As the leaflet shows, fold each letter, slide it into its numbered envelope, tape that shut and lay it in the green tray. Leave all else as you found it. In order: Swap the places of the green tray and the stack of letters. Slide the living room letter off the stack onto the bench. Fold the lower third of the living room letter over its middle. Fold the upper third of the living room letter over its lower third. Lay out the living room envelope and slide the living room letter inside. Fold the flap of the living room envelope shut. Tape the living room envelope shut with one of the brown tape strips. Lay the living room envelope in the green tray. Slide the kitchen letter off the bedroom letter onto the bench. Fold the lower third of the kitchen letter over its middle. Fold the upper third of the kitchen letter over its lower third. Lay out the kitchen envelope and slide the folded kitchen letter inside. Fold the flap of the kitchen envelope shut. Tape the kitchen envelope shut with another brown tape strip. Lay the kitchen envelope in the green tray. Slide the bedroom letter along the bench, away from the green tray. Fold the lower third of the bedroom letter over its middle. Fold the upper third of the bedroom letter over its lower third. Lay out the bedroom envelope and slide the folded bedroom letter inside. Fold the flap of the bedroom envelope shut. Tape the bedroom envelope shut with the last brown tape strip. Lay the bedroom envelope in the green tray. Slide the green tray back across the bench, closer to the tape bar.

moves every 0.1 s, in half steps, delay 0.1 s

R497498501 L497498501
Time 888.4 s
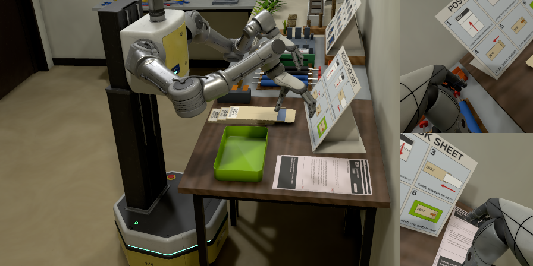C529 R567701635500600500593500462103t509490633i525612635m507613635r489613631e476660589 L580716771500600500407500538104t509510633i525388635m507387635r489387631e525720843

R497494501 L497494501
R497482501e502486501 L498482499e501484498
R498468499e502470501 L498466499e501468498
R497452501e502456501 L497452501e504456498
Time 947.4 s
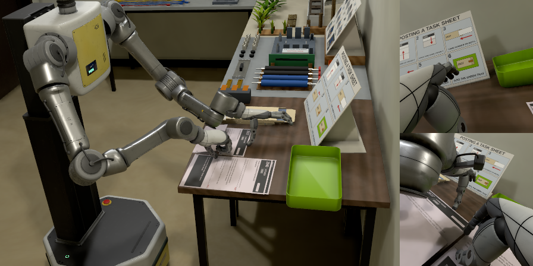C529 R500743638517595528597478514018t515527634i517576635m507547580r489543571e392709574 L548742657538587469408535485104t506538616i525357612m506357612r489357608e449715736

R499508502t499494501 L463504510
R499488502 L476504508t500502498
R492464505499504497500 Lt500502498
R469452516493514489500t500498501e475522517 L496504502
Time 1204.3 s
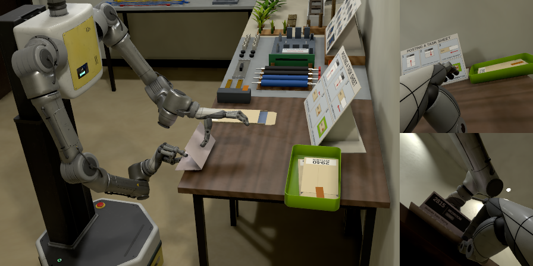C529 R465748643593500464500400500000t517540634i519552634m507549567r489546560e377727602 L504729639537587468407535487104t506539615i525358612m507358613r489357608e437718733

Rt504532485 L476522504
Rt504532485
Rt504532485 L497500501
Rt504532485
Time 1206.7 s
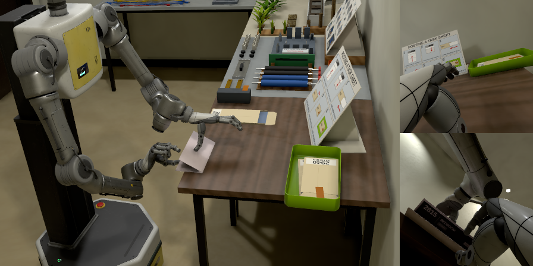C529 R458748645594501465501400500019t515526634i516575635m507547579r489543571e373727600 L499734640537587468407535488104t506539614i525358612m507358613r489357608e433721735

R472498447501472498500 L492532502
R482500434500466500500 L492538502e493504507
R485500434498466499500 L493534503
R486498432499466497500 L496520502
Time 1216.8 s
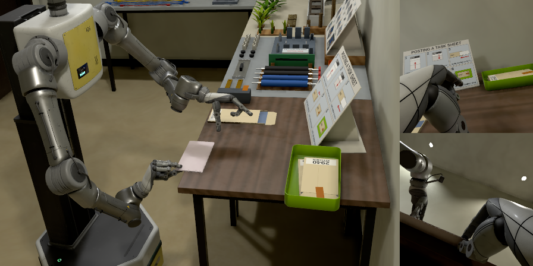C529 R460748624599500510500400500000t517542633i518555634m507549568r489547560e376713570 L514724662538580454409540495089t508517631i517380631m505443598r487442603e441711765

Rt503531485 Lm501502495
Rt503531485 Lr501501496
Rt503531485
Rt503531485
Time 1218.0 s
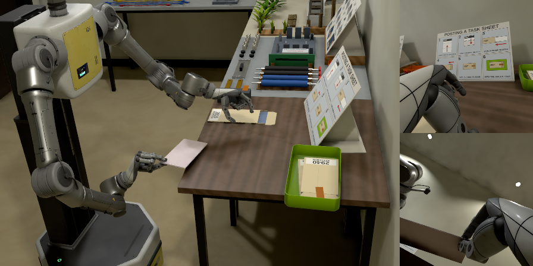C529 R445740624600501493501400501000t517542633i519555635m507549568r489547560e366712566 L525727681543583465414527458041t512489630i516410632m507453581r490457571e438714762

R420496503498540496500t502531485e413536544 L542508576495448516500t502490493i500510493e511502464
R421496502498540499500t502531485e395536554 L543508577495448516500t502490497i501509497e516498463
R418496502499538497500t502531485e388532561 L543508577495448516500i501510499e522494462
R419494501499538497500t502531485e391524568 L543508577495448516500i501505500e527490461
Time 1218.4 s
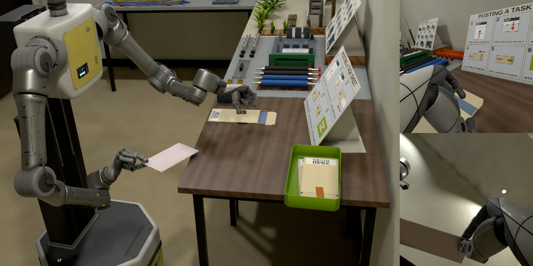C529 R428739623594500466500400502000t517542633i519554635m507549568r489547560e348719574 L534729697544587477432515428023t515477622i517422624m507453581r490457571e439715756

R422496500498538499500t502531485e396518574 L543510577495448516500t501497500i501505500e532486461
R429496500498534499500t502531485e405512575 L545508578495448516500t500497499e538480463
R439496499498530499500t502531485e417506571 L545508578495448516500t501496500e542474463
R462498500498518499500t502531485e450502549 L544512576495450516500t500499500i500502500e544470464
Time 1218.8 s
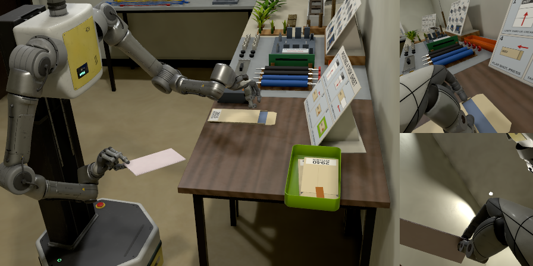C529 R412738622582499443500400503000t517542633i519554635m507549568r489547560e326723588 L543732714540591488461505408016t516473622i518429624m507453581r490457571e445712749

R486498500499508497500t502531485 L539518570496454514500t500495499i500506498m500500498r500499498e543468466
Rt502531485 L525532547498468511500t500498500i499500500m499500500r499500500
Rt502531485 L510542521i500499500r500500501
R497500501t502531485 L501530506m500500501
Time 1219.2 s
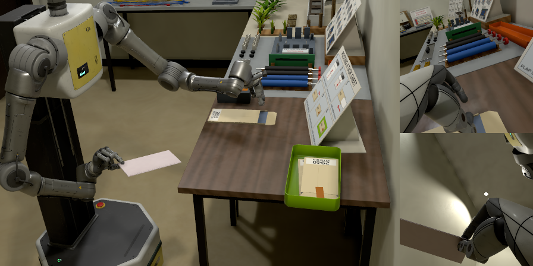C529 R409738622578498438500400503000t517542633i519554635m507549568r489547560e320723595 L550738726533594495487500401011t516469622i518431623m507453580r489457571e452707743

Rt502531485
Rt502531485
Rt502531485
Rt502531485
Rt502531485
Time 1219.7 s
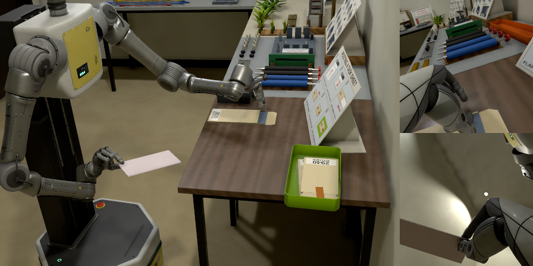C529 R409738622578498438500400503000t517542633i519554635m507549568r489547560e320723595 L550741726534594496487500401012t516469622i518430623m507453580r490457572e452708742

Rt502531485
Rt502531485
Rt502531485
Rt502531485
Rt502531485
Rt502531485
Rt502531485 L500504500
Rt502531485 L500518500
Rt502531485 L498530499
Rt502531485 L497532501
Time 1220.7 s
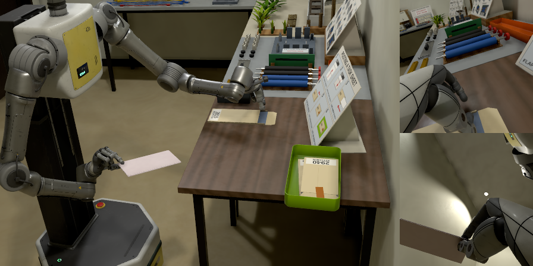C529 R409738622578498438500400503000t517542633i519554635m507549568r489547560e320723595 L550743726534594496487500401012t516469622i518430623m507453580r490457572e452708742

Rt502531485 L497522501
Rt502531485 L497510501
Rt502531485
Rt502531485
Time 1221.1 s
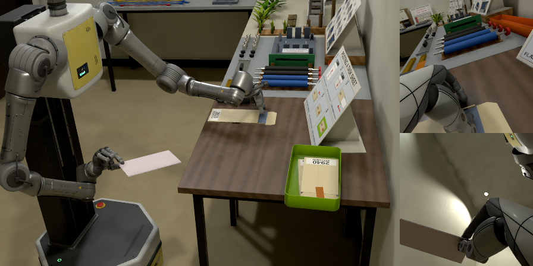C529 R409738622578498438500400503000t517542633i519554635m507549568r489547560e320723595 L550748726534594496487500401012t516469622i518430623m507453580r490457572e451709741

Rt502531485
Rt502531485 L499498502t501497500i500503500
Rt502531485 Lt501495500i500504500
Rt502531485 Lt501495500i500504500
Rt502531485 Lt501495500i501505500
Rt502531485 Lt501495500i501505500
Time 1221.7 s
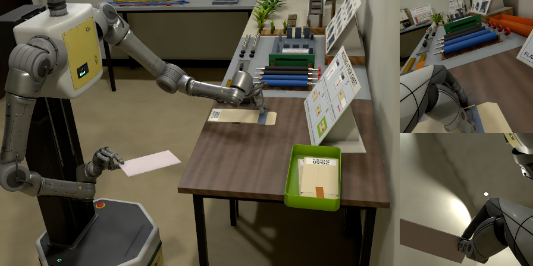C529 R409738622578498438500400503000t517542633i519554635m507549568r489547560e320723595 L550748726534594496487500401006t517465622i518433624m507453580r490457572e451709741

Rt502531485 Lt501495500i501505500
Rt502531485 Lt501495500i500505500
Rt502531485 Lt501495500i500505500
Rt502531485 Lt501495500i500505500
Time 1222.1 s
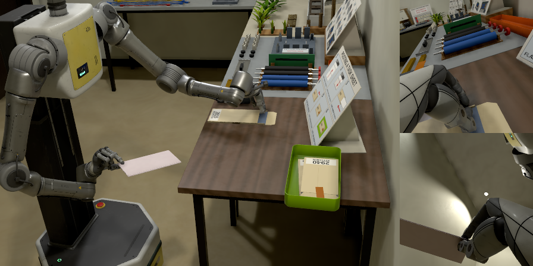C529 R409738622578498438500400503000t517542633i519554635m507549568r489547560e320723595 L550748726534594496487500401000t518459622i519438624m507453580r490457572e451709741

Rt502531485 Lt501496500i501505500
Rt502531485 Lt500497499i500503499r500500499
Rt502531485 Lt500495498i501505497m500500498r500500497
Rt502531485 Lt501494498i501506497m500500497
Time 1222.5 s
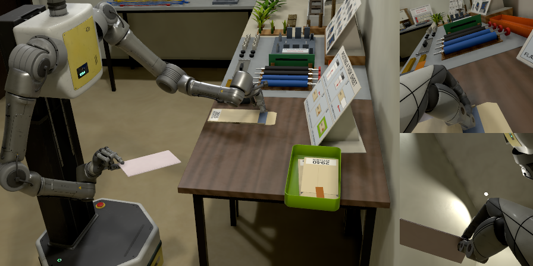C529 R409738622578498438500400503000t517542633i519554635m507549568r489547560e320723595 L550748726534594496487500401000t519455622i519443624m507453580r490457571e451709741

Rt502531485 Li501505498m500500497r500500497
Rt502531485 Lt501493497i501506497m500500497r500499497
Rt502531485 Lt501493497i501507497m500500497r500500497
Rt502531485 Lt501493497m500500497r500500497
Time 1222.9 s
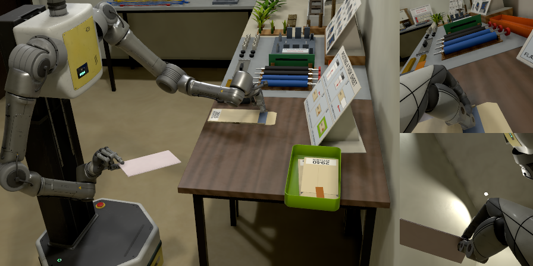C529 R409738622578498438500400503000t517542633i519554635m507549568r489547560e320723595 L550747726534594496487500401000t519455623i520443624m507453576r490456567e451709741

Rt502531485 Lm500500497r500500497
Rt502531485 L499490497t501492497m500500497r500499497
Rt502531485 L498472492500502500500
Rt502531485 L498458473500512500500m500500497r500499498
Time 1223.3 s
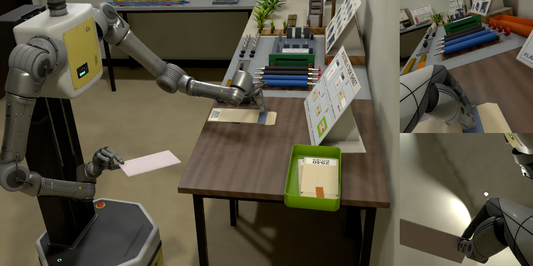C529 R409738622578498438500400503000t517542633i519554635m507549568r489547560e320723595 L550746726534594496487500401000t519455623i519443624m507453572r490456563e451709741

Rt502531485 L496458443500526500500e504496500
Rt502531485 L494468416500540500500t501492496m500500497r499499498e502498497
Rt502531485 L491478402500546500500t501492496i502507496m500499498e500500493
Rt502531485 L488486395498548499500t501490496i502509495m500499498r500499499e498502489
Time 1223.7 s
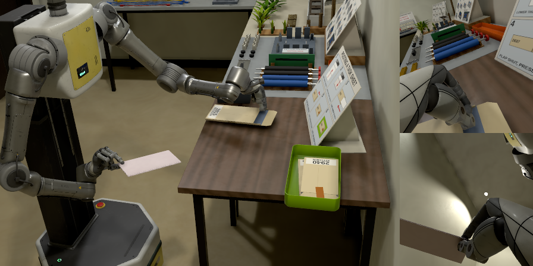C529 R409738622578498438500400503000t517542633i519554635m507549568r489547560e320723595 L549739712532594489466500406000t519455623i519443624m507453569r489455561e452708741

Rt502531485 L484492395498548499500t501489495i502510494m500499499e496504488
Rt502531485 L477496395498548499500t501488494i501512493e496506488
Rt502531485 L471498396497548501500t502486493i502513492e495506490
Rt501531485 L464498399497550501500t502484492i503514491e495506492
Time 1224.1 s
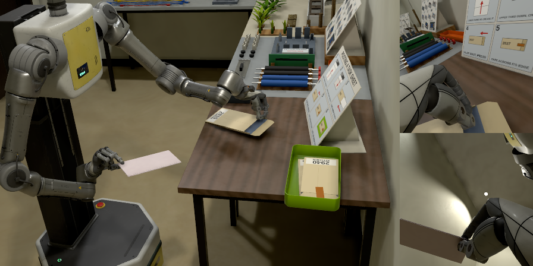C529 R409738622578498438500400503000t517542633i519554635m507549568r489547560e320723595 L545738690527594479437501422000t519455623i519443624m507452568r489454560e451709738

Rt501531485 L459498400498550499500t502484492e493506496
Rt501531485 L453498406498550499500t502485492e494506498
Rt501531485 L448498410499550502500t502485492e494504501
Rt501531485 L442498416499552502500t502485492e495504504
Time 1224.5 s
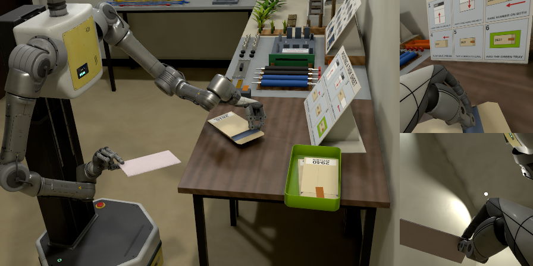C529 R409738622578498438500400503000t517542633i519554635m507549568r489547560e320723595 L536738669518594471414501449000t519455623i520443624m507452568r489454560e449710737

Rt501531485 L438498423497552501500t502485492e495504508
Rt501531485 L435498430497552501500t502485492e494504513
Rt501531485 L434498437497550501500e498502515
Rt501531485 L431498444497550501500
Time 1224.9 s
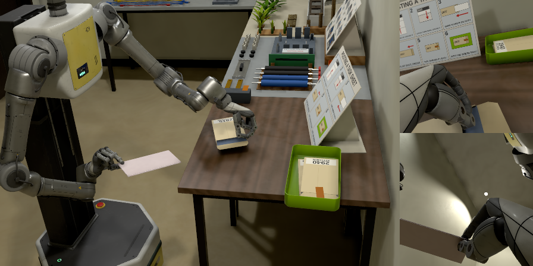C529 R409738622578498438500400503000t517542633i519554635m507549568r489547560e320723595 L523738653506594467401501484000t519455623i520443624m507452568r489454560e448711739

Rt501531485 L428498452499552502500
Rt501531485 L428498461499552502500
Rt501531485 L429498469499550502500
Rt501531485 L431498478499550502500
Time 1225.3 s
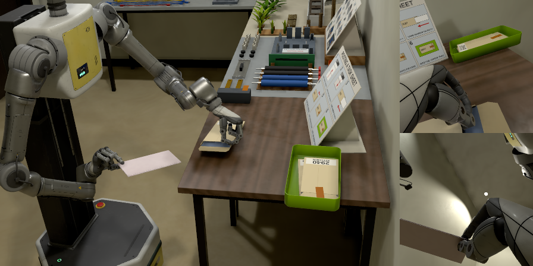C529 R409738622578498438500400503000t517542633i519554635m507549568r489547560e320723595 L508738643494594467402500520000t519455623i520443624m507452568r489454560e448711743

Rt501531485 L436498485499550502500e516480538
Rt501531485 L439500492499548502500e519476541
Rt501531485 L441506500499548502500
Rt501531485 L443516504499548502500
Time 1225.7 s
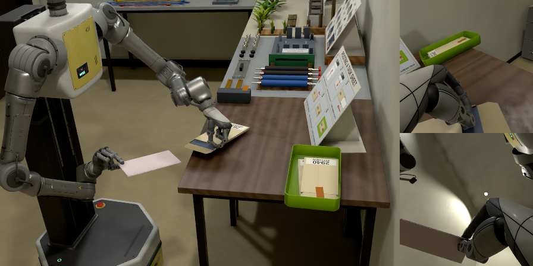C529 R409738622578498438500400503000t517542633i519554635m507549568r489547560e320723595 L494738640483594471415500552000t519455623i520443624m507452568r489454560e451708749

Rt501531485 L447526509499546502500
Rt501531485 L459534509499536502500
Rt501531485 L477536507499520502500
Rt501531485 L491530504t503487494i502512493
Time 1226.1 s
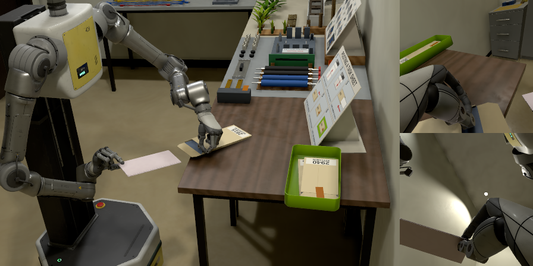C529 R409738622578498438500400503000t517542633i519554635m507549568r489547560e320723595 L484744642475594477433500574000t519455622i520443624m507452568r489454560e453704756

Rt501531485 L499514502499502502500t502488494i501511493
Rt501531485 Lt502493497i500507496m500499499
Rt501531485
Rt501531485 Li501507496
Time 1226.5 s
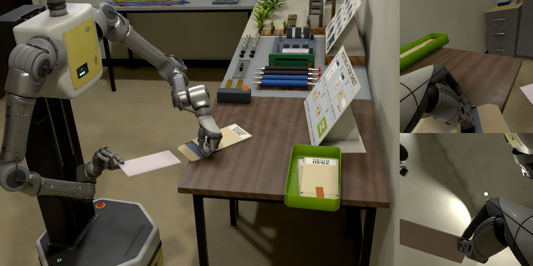C529 R409738622578498438500400503000t517542633i519554635m507549568r489547560e320723595 L484747642474594478434500575000t519455622i519443624m507451567r489454560e452705757

Rt501531485 Lt501493497
Rt501531485 Lt501494498i501506497m500501503r500500502
Rt501531485 Lt500498499i500503498m500502507r500501505
Rt501531485 Lt500502500i500499500m500501505r500501506
Rt501531485 Lt499505500i499496500m499501507r500501506
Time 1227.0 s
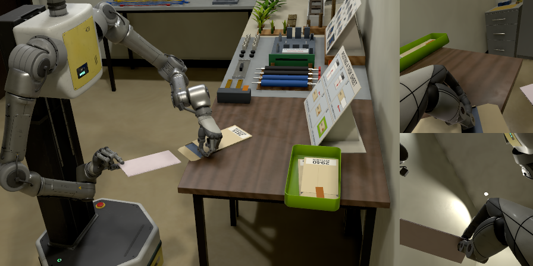C529 R409738622578498438500400503000t517542633i519554635m507549568r489547560e320723595 L484747642474594478434500575000t519455622i519443624m507452569r489454562e452705757

Rt501531485 Lt499508500i499493500m499499504r500501505
Rt501531485 Lt498510500i499491500m500499504r500502504
Rt501531485 Lt498511500i499490500m500500502r500501503
Rt501531485 Lm500500502
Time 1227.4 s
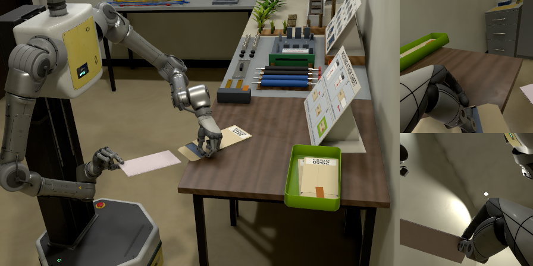C529 R409738622578498438500400503000t517542633i519554635m507549568r489547560e320723595 L484747642474594478434500575002t517463622i519436624m507452577r489456570e452705757

Rt501531485 Lm500500502
Rt501531485 Lm500500502
Rt501531485
Rt501531485 Lm500501501
Rt501531485 Li500500499
Rt501531485
R501498503t501531485 L497496501
R516492512498500503500t501531485 L499480502
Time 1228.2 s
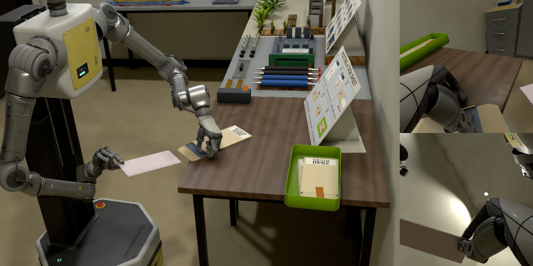C529 R409738622578498438500400503000t517542633i519554635m507549568r489547560e320723595 L484747642474594478434500575013t516470622i518429624m507453580r489456571e452705757

R534486524496500507500t501531485 L500462504501502498500
R545484531495500508500t501531485 L507462523505510492500
R545484531495498508500t501531485 L513476544508520484500
R528488523t501531485 L516490557510526480500
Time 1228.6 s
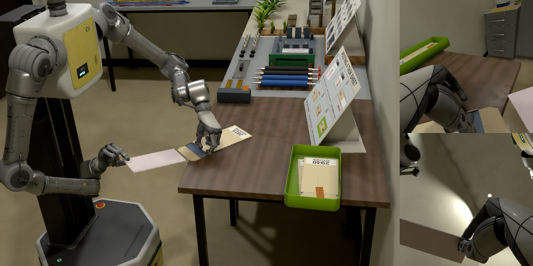C529 R415736626578499438504400505000t517542633i519554635m507549568r489547560e323725597 L485742644476595480436501577013t516470622i518429623m507453580r489456571e455702759

Rt501531485 L515498562513530480500
Rt501531485 L514500561513530480500
Rt501531485 L515500559513528480500
Rt501531485 L516500557513528480500
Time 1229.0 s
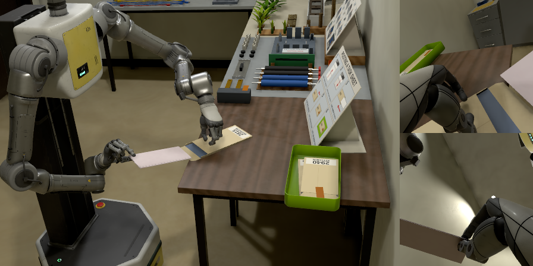C529 R419734629579500438506400507000t517542633i519554635m507549568r489547560e325726598 L489741657488599491453502588013t516470622i518429623m507453580r489456571e459693768

Rt501531485 L513498554512526481500
Rt501531485 L508500536508516488500
Rt501531485
Rt501531485
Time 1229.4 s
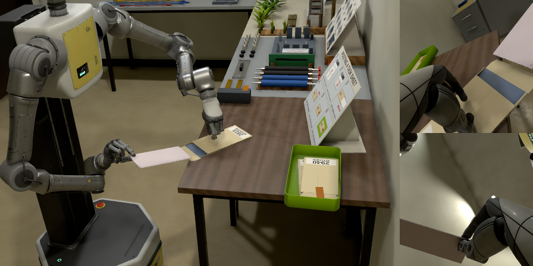C529 R419735629579500439506400507000t517542633i519554635m507549568r489547560e325726597 L492741667499600500468500595013t516470622i518429623m507453580r489456571e461685776

Rt501531485
Rt501531485
Rt501531485
R503502502t501531485 L497504501
R515512510t501531485 L497516501
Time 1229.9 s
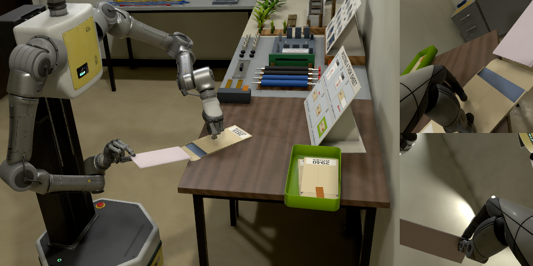C529 R419735629579500439506400507000t517542633i519554635m507549568r489547560e325726597 L492742668500600500469500595013t516470622i518429623m507453580r489456571e461685776

R521520516t501531485 L497528501
R517524513t501531485 L498534503
R511528509t501531485 L496528502
R504528505t501531485
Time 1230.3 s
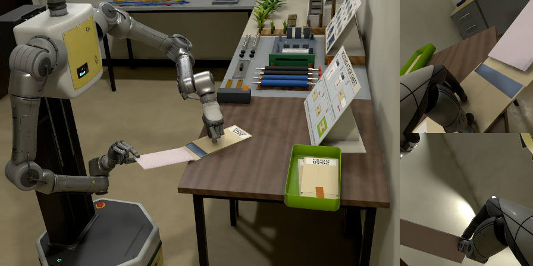C529 R422738631579500438505400507000t517542633i519554635m507549568r489547560e329728601 L492746668500600500469500595013t516471622i518429623m507453580r489456571e459688775

R503524502t501531485
Rt501531485 Lt500499501i500500501
Rt501531485 Lt500496500i500503500m500500498r500500498
Rt500531485 Lt501493499i501506499m500500496r500500497
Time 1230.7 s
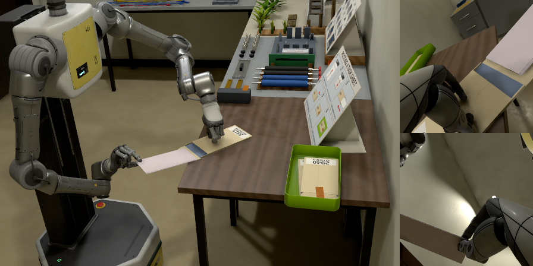C529 R423743632579500439505400507000t517542633i518555635m507549568r489547560e331729603 L492747668500600499469501595014t516471621i518429622m507453580r489456571e459688775

Rt500531485 Lt500492499i501507499r500500497
R499496502t500531485 Lt500494499m500500497r500500497
R498488506500498500500t500531485 Lt500498501i500501501m500500497r500500497
R505486510500496500500t500531485 Lt499501501i499498501m500500497r500500497
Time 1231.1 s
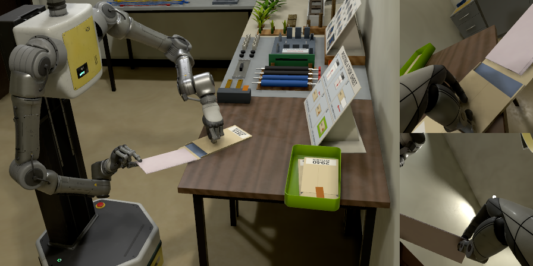C529 R423743632579500439506400507000t517542633i518555635m507549568r489547560e331729603 L492747668500600499469501595005t517465620i519434621m507453576r489456568e459688775

R515490514t500531485 Lt499502502i499497502m500500497r500500497
R521500516t500531485 Lt499503501i499496502m500499498r500499498
R521510516499500502500t500532485 Lt499504502m500499500r500499500
R520514513t500532485 Li499496503m500500502r500500502
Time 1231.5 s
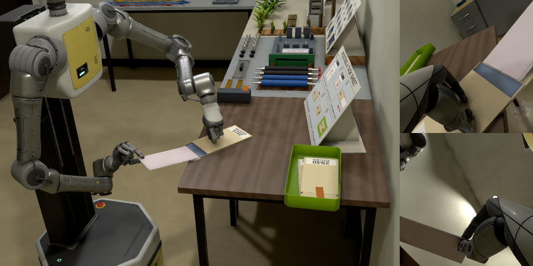C529 R426741635580500440505400507000t517542633i518554635m507549568r489547560e333729604 L492747668500600499469501595004t517464620i519434621m507453572r489456564e459688775

R520516513498498503500t500531484 Lt499505502i499495503m500500503r500500503
R522514514t500532484 Lm500500503
R526508519500500500500t500532484 Lm500500503r500500502
R530504519502500497500t500531484 Lr500501502
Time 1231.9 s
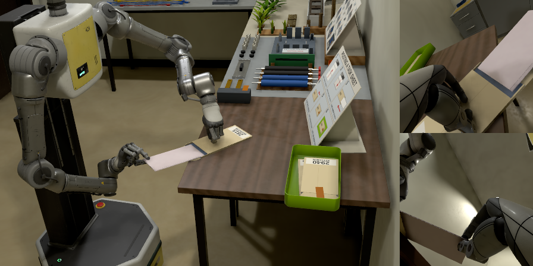C529 R430744637580500440507401508000t517542633i518555635m507549568r489547560e338731607 L492747668500600499469501595005t517464620i519434621m507453574r489456566e459688775

R534506521504500493500t500531484 Lm500500502
R537510524508500491500t500531484 Lr500500502
R543508530508500491500t500531485 Lt499505502m500500502
R550506534506500494500t500531485
